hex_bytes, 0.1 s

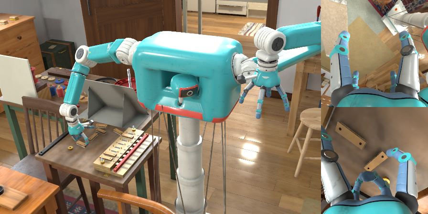R -497 1132 1628, 11 98 14, -59 17 -79, 71, tips 0 -102 103, 43 0 124, 0 -17 79, -43 0 123. L 298 603 1024, 0 100 -1, -90 0 44, 126, tips 0 73 123, 73 0 123, 0 -73 123, -73 0 123. Base. Camera 1162, -3 50 86, 100 6 0

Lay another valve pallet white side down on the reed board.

80580C83D8008008006FE800800800800800800800800800800800800800800800800800800000800800800800800800800800800800800800800800800
